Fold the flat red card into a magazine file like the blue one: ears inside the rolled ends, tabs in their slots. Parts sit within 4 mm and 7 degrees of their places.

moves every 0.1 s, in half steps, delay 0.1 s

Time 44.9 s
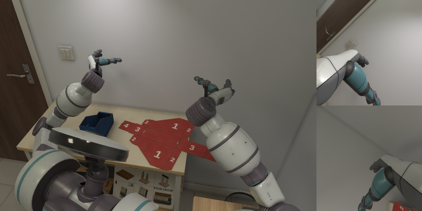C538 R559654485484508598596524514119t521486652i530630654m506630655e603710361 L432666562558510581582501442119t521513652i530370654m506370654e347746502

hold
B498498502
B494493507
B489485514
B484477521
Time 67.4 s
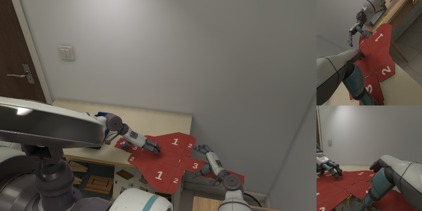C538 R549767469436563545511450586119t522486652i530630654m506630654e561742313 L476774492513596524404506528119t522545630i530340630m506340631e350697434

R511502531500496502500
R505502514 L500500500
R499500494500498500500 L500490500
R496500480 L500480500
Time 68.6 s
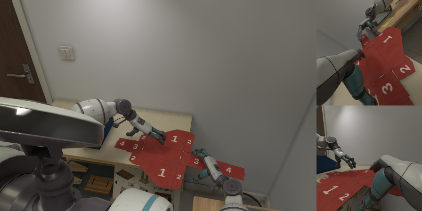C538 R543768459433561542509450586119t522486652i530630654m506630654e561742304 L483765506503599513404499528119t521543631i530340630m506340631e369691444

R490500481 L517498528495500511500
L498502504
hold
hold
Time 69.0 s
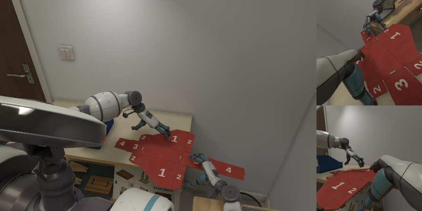C538 R541768454433561543509449586119t522486652i530630654m506630654e560743298 L488765514494600507404493528119t521543631i530340630m506340631e385688449

hold
hold
R504504500 L502504502
L502504502
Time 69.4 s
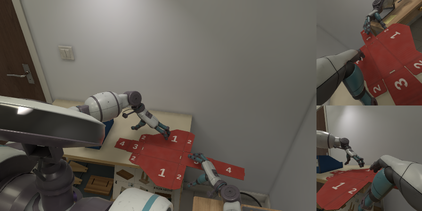C538 R541768455433561543509449586119t522486652i530630654m506630654e560743298 L487765514494600507404493528119t521543631i530340630m506340631e385688449

hold
R500500500
hold
R498504500 L500504500
R486522503 L500524500
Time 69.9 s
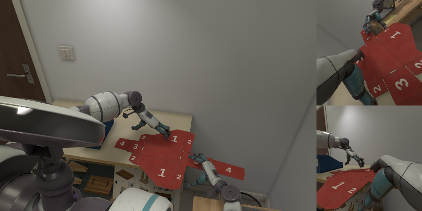C538 R541768454433561543509449586119t522486652i530630654m506630654e560743299 L488765515494600507404493528119t521543631i530340630m506340631e386688448

R471540507 L500544500
R459536510 L500548500
R453516515 L500534502
R453502515 L500524502
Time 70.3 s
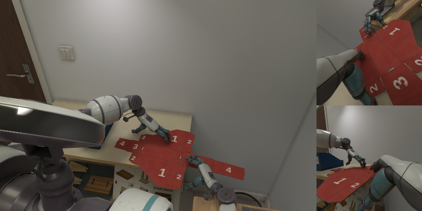C538 R536774456433561543509450586119t522486652i530630654m506630654e555746300 L488773515494600507404493528119t521544631i530340630m506340631e388692447

R457498510 L500528498
R473478507 L500526496
R490454503e532484495
R503424506 Lm500501503
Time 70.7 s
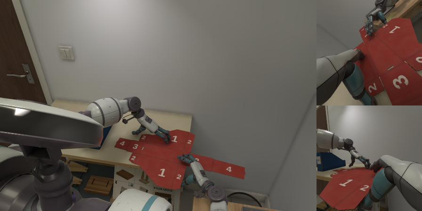C538 R527773458433561543509449586119t521486652i530630654m506630654e553746301 L488775515498600507404496528119t521544631i529340630m505339629e388694446

R505406510 Lm500502504
R506394519
R509396527 Lm500502504
R512398539 Lm500502504
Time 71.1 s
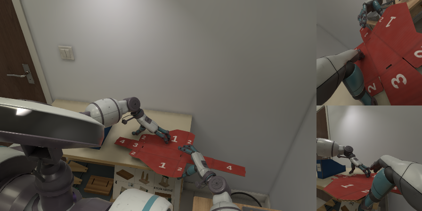C538 R528755459433561543509449586119t521486651i530630654m506630654e564740302 L488775515500600507404498528119t521544631i529340630m506339630e388695446

R515404549t502501501 Lm500502504
R518410560 Lm500502504
R521418568 Lm500502504
R524428578t503503501
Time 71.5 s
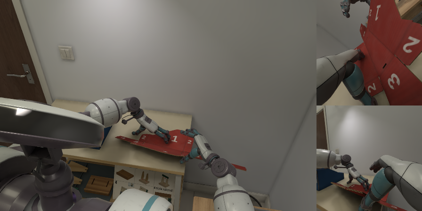C538 R531735468433561543509449586119t520484651i530630654m506630654e573733312 L488775515500600507404498528119t521544631i530340630m506339631e388695446

R525436586e513472587 Lm500503504
R528446592t502503501
R527454590
R518474558 Lm501503504
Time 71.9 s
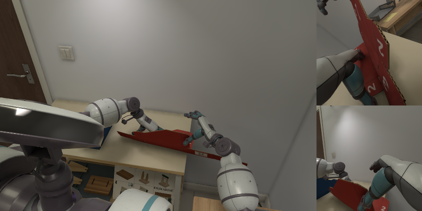C538 R536721485433561542509450586119t523486652i530630654m506630654e575728330 L488775515500600507404498528119t521544631i530340630m505339631e387695446

R508490523t500502501
hold
Rt499501500 Lm500504504
Lm501504504
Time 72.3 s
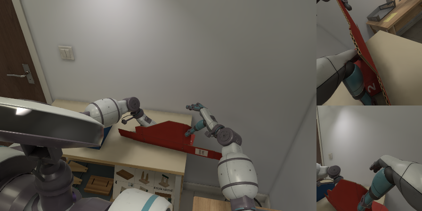C538 R538717492433561542509450586119t523488652i530630654m506630654e575726337 L488775515500600507404499528119t521544631i530340630m505339631e387695446

Rt498500500
R503504506t498499500
R503504506
Rt498500500
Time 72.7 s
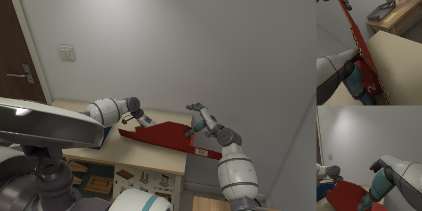C538 R538717492433561543509450586119t522487652i530630654m506630654e575726337 L488775515500600507404498528119t521544631i530340630m506339631e387695446

Lm501504503
hold
hold
R491520467
R478540428 Lm501504504
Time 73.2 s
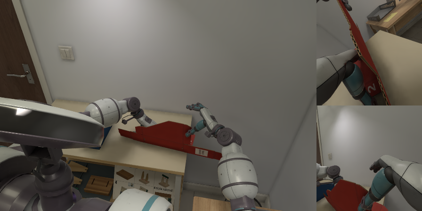C538 R538718492433561543509449586119t521486652i530630654m506630654e575726337 L488775515500600507404498527119t521544631i530340630m506339631e388695446

R474556408
R477556414 L500518496m500505504
R476566422t500501500
R476578428 L500514498501502512500
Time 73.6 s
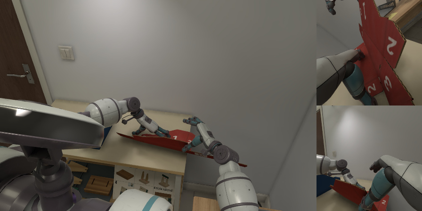C538 R533728474434561543509449586119t521486652i530630654m506630654e575730320 L488775515500600507404498528119t521544631i530340630m506340631e388695446

R482588442t501500500 L503486486499502508500m501504504e491480509
R487596455 L507454471498502504500e471472509
R488598463 L511436455500500502500m501501501
R491600467 L514444438500500500500m500497497
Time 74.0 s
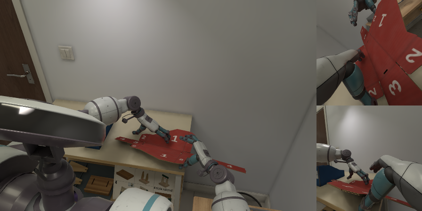C538 R529747463433561543509449586119t521486652i530630654m506630654e569736306 L489768511500600506404498528119t521544631i530340630m507344635e384693447

R492608477e450534479 L514480424
R495606488e451532493 L518502424
R500590498 L520530438m499499499
R500572498 L521548454
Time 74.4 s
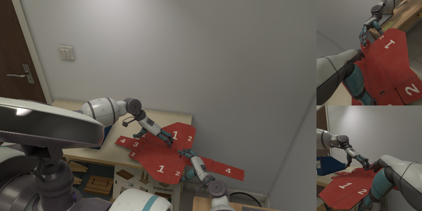C538 R528767459433560543509449586119t521486652i530630654m506630654e559743301 L492764496500600507404498528119t521544631i530340630m506340632e375691446

R500542500 L513554474
L505544489
L500536498
L500534500e508510497
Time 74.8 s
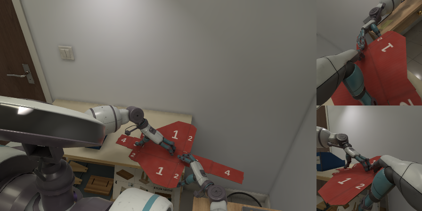C538 R528774459433560543509449586119t521486652i530630654m506630654e553747302 L495773492500600506404498528119t521544631i530340630m506340631e376696444

L500532500
L498536498
L498534498
Lm500501503
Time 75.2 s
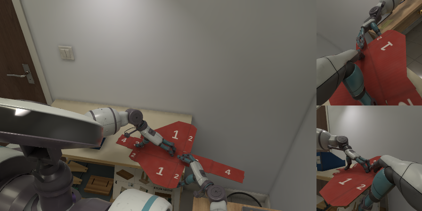C538 R527774458433561543509449586119t521486652i530630654m506630654e554746302 L495776492503600506404501528119t520545630i530340630m506339629e377698443

hold
Lt502500501m501501504
Lt503499501
Lm501504505
R503498506
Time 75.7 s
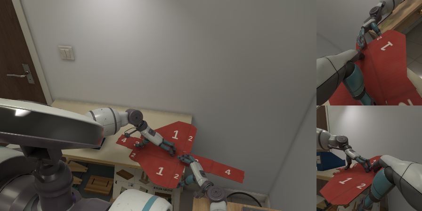C538 R527775458433561543509449586119t521486652i530630654m506630654e553747302 L495776492503600506404501528119t520545629i530340630m506337629e377698443

R503496506 Lt503499501m501505506
hold
Li501501501
Lm500506505
hold
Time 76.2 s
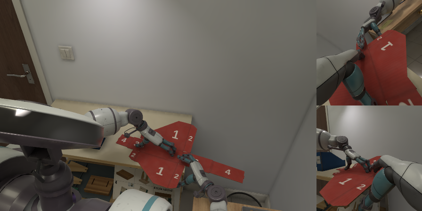C538 R528774458433561543509449586119t521486652i530630654m506630654e554746302 L495776492503600506404502528119t521545629i530340630m506337630e377698443

R500490504498506500500 L496532498497500508500t503498502m500507506
R496472502496514498500 L496532498495500511500
R494456501496520498500 L496532498493500511500
R496452498496522498500 L496532498491500511500m500508506
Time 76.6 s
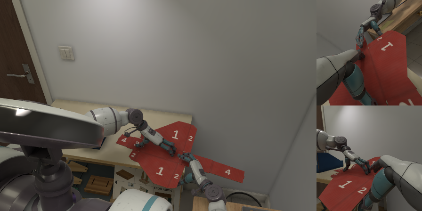C538 R527770458436562546514451586119t521486652i530630654m506630654e556745300 L495776492503600504404502528119t521545629i530341631m506338630e377698443

R494450501496522498500e524484477 L496532498489500511500
R497446508496520498500e467518487 L496532498489500511500i499500500
R506442516494520501500t505500500e417548498 L496532496489500513500t502497502m500509506
R515440527490524499500t507500501e405554516 L496532498487498513500
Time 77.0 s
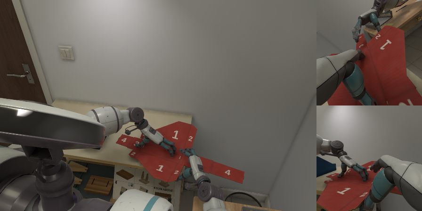C538 R527760459444564553526453584119t517486651i530630654m506630654e560742295 L495776492501600498404502529119t522545629i530341631m506338631e380698443

R524440540488530499500t507500501e400552541 L496534496483498514500
R532438557488532499500t507501501e393550569 L496532498482500516500m500510507
R537448569486534499500e393542591 L496534496482500516500
R538464575484534500500t505505502 L496534496482500516500m500511507
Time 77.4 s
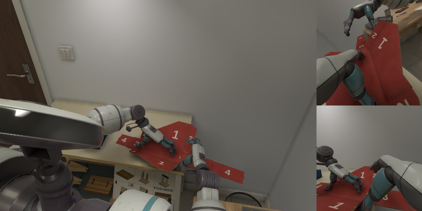C538 R533747467455568558541459581119t521482650i530630654m506630654e542752303 L495775492499599487404503529119t522545629i530341631m506338630e385698444

R538480578486534499500t505507502e434514599 L495534494482500518500t501497503
R538496580488528501500t505507503e481496586 L495534494484500518500t501496503
R534508581494518501500t505507502e512484573 Lm499512508
R527510570t505506502
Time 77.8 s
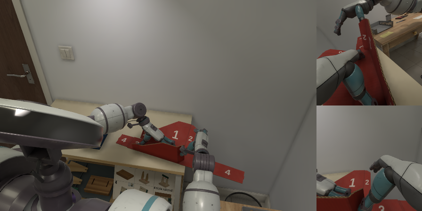C538 R541743482466573559557466575119t521485651i530630654m506630654e532754321 L495775491497597477404504528119t522545629i530341631m507338630e391698445

R512510541 Lm498513508
R498514500500504500500t505509503 L493536493503502512500t500496503
R485526453498508500500t504511504 L495538492517502508500
R485546431496514500500t504512504 L495536492531500505500m498514508
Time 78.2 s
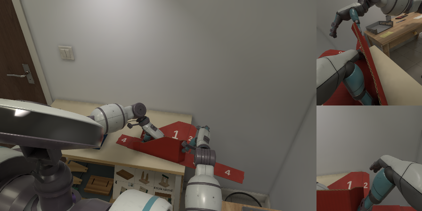C538 R543744485467574559558467575119t523484651i530630654m506630654e535752327 L495775492498598480404504528119t522545629i530341631m507338630e391698444

R492568441494518501500t502507502e443528432 L493536493536500502500t499495503
R505576467494520501500e463516456 L493536495536500500500m497514509
R517574492492520501500t499502500e472510483 L494536499536500500500t501495504e451498493
R520560514492516501500e488502505 L494536501536500498500m499515509
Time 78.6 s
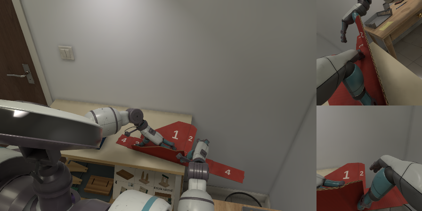C538 R543756474473576560566469568118t525492654i530630654m506630654e527757315 L495776492503600506404502529119t521545629i530341631m505338631e379699443

R513536531494510501500t499500499e508496521 L494536501536500498500
R506514538t499499499e509494531 L494534503530498501500i501500500
R498502536e497496532 L496536502516498502500
R491498533t501502500e493496529 Lt501494504i502502502m500513506
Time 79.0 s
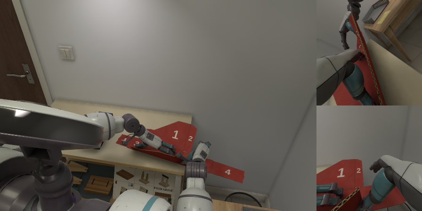C538 R545761479476577559570472565119t521488652i530630654m506630654e527756318 L496776492510595528404501529119t521545629i528339629m504341633e368698441

R489500529e500496524 L496534504m501512505
R489500525e502498518 Lt502494504i503502502m502511504
R492502519t506502501e497500512 Li504503503
R500504518498494504500t507502501 Lm503510504
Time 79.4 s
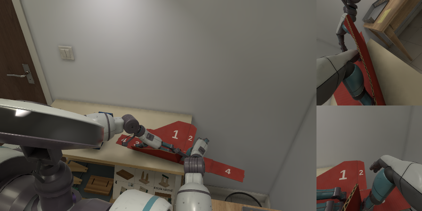C538 R543760483477577559570471565119t518490651i530630654m506630654e529755322 L496776492510595529404502528119t521545629i528339629m503342633e367698440

R519510524495482511500 Li504504503m503509503
R535512531493472515500t508503501 Lt502494505m504508503
R544514534492466517500t507503501 Li504505504m504507503
R545514531492464517500t505502501 Lm504506502
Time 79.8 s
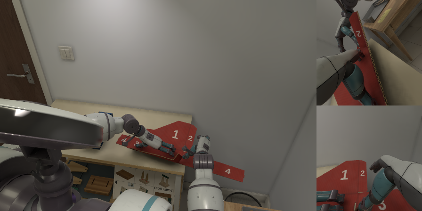C538 R546761487464577552561478576119t523491652i530630654m506630654e542750326 L496776492510595529404501528119t521545630i530338629m504343633e368698440

R545512530492464517500t499497500 Li503506505m504505503
R545514530492464517500t496495500 Lt502494505m503504502
R545514531492464517500t496495499 Li503507505m503503502
R540514534492466517500
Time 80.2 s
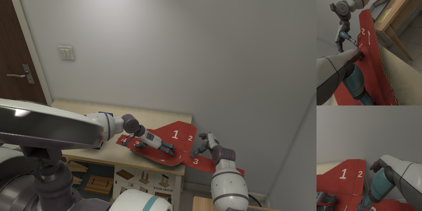C538 R554763492444575535541488590119t523487652i530630654m506630654e566734334 L496776492510595529404502528119t521545630i530338629m505344633e368698440

R526514540492466517500t499499500 Li503508506m504502502
R500510542495470513500t499500500 Lm504501501
R468504540499482506500 L496536500501502508500t503493505m504500501
R455504527498494502500 Li503509506
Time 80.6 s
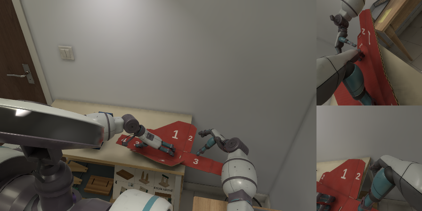C538 R556764499430569518521495598119t522486652i530630654m506630654e569725351 L496776492510595528404502527119t521545630i530338629m506343633e367698440

R473504513 Li502510506m503499500
R495504507 Li502510507m503498500
Li502511508
Lm503498500
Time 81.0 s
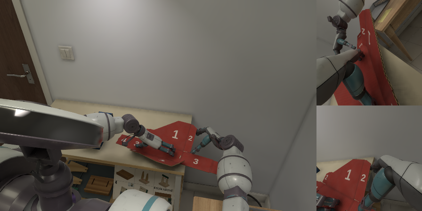C538 R551764501430569517520496598119t522486652i530630654m506630654e566725355 L495776492509595528404501528119t521544630i530338629m506342632e368698441

Li503512508
hold
R502508502 Li503513508m501499499
R502510502
Li503514508
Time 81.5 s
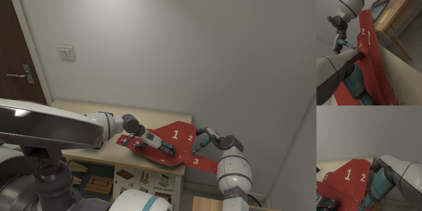C538 R551764501430569517520496598119t522486652i530630654m506630654e566725354 L495776492509595528404501528119t521544630i529338629m508340632e368698441

R500506504 Li504514509m498500500
Li504515509
hold
R498492496500500498500 Lt503494504i505516510
R490466479497498492500
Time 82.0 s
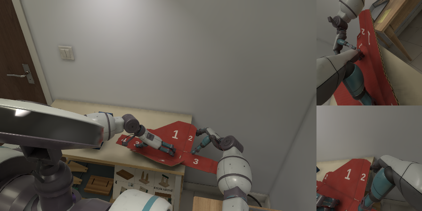C538 R551764501430569517520496598119t522486652i530630654m506630654e566725354 L496776492509595528404501528119t521545630i529338629m506339631e368698441

R482446460497496486500
R474440444496496482500 Li505517511
R467452431496496480500
R460466426496496480500 Lt503494505i505518511
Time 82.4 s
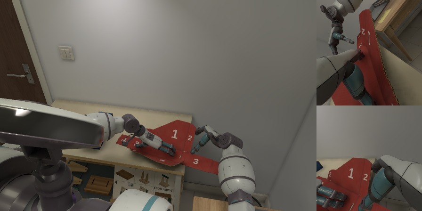C538 R548755493436576515518495598119t521486652i529630653m506630654e573724345 L496776492510595528404501528119t522545630i529338629m506339631e368698441

R458484426496494478500
R461500430496494478500i502499501
R463510433494494483500i502498501 Li505518511
R469514437 Lt503493505
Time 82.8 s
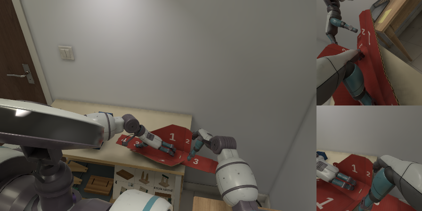C538 R541750477449585513516495599119t521486652i529631653m506630654e580723331 L496776492510596528404502528119t521545629i529339629m506339631e368698441

R479512452 Li506519511
R490508477
R505510514500498498500 L494536503497500510500
R521522550499498492500 L494536503483500514500
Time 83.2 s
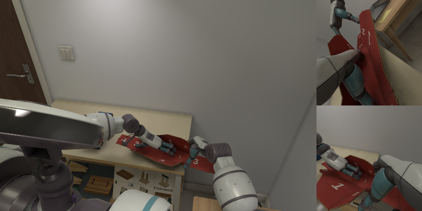C538 R536751466452587511515496599119t522486652i530631653m506630654e582723323 L496775492510595528404502528119t521545629i529339629m506339631e368698441

R531542565497498488500 L494534503474500517500t504492506i506520512
R532560555497498488500 L494534503470502517500
R521568528497498486500 L494534501468502517500
R510562501498498484500 L494532497468502517500m499501501
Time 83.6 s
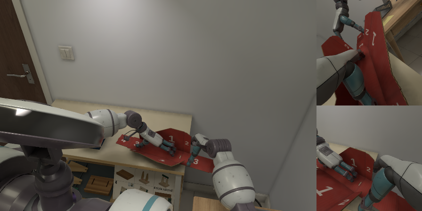C538 R541758476458590509513496599119t521486652i531630654m506630654e579723332 L496776492505599512404502528119t522545629i531340631m507339631e374698442

R498546484498498484500 L494532497470502517500i503518509
R490530477 L494532497470502517500t501492506i501516508
R480514478500500496500i500499500 L493534495474500517500i500513506m500502502
R474504481 Li500509505
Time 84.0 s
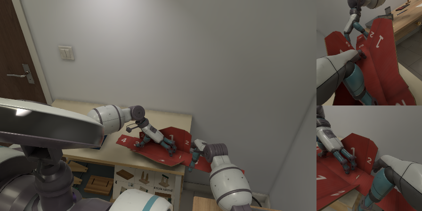C538 R543767474466594508512496599119t521486652i530630653m506630654e578725331 L495775492499599489404502528119t523544630i534347635m505338630e385698444

R470500485 L495534492495502513500t501493505i499506503m501504503
R471496493 Li499504502m501504504
R476496498 Li498503502m501505505
R482496500i503499501 Li498501501
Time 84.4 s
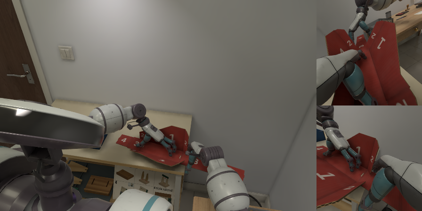C538 R538767470466594508513496599119t521486652i528630653m506630654e578726328 L495775492497598483404502528119t522544630i534349636m505337629e388698444

R502496498500492500500 L495526492503502510500i497500500m501506506
R539492488500478500500i505498501 L495512492509502507500t501494504i496498498m502507506e484488504
R572488480502468500500i504497501 L497496492515500505500i496497498m502508507
R590484477502464500500i503497501 L499480494516500502500t501496503i496496497
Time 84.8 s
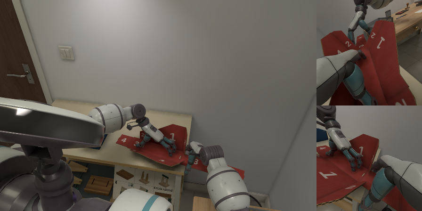C538 R539766469466594506507496600119t521486652i530630653m506630654e580724327 L495775491497599486404502528119t522542632i532347635m505336630e386697445

R574490478500470502500 L498476496514500503500t500500501i499495497m500507504
R541494488i499505498 L498484500508500501500t499505497i500496497m500500499
Lt499506496i501497498m499496497
Ri498506498 Lm499495496
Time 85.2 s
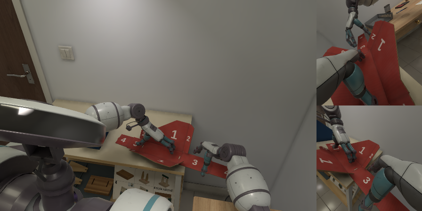C538 R553762464465594501488495599119t521486652i532624655m506630654e588716326 L495770491497600496404498528119t522540634i529342631m507345635e380694445

L500504498
hold
hold
R499506494
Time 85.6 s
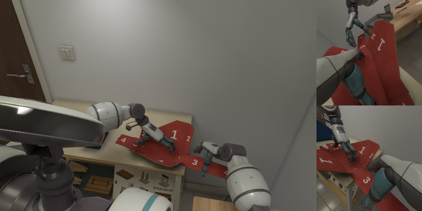C538 R553763465465594500488495599119t521486652i530629654m506630654e588716326 L495771491497600496404498528119t522544631i530341631m506340631e380694445

R497506492
hold
hold
hold
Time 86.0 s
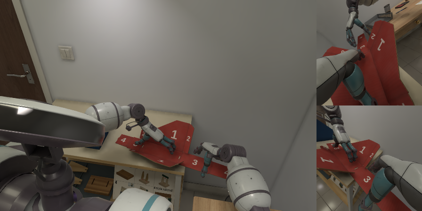C538 R553763464465594500488495599119t521486652i530629654m506630654e588716325 L495771491497600496404498528119t522544631i530341631m506340631e380694445

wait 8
L500502500
hold
hold
hold
hold
hold
R511498493505490493500t500508502i500496501m500496500 L469468509506506499500t500496502i500503503m500504503
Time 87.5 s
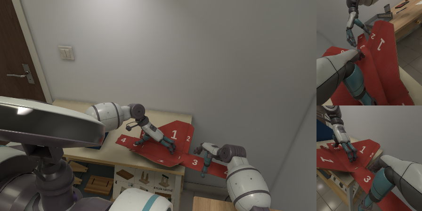C538 R553763464465594500488496599119t521486652i530629654m506630654e588716325 L495771491497600496404498528119t522544631i530341631m506340631e380694445

R522494484509480487500t500512502i500493501m500493500 L438436521510510497500t500493506i500507507m500507507
R528488479512476483500t500514501i500491500m500490500 L423414532508504497500t500491509i500510509m500510509e424454504
R524492479510476483500t500511500i500494499m500490500 L431424531500494498500t500489509i500511510m500510510e440458502
R526494479510476485500t500509499m500489500 L457446531490480501500t500489508i500511509m500511509
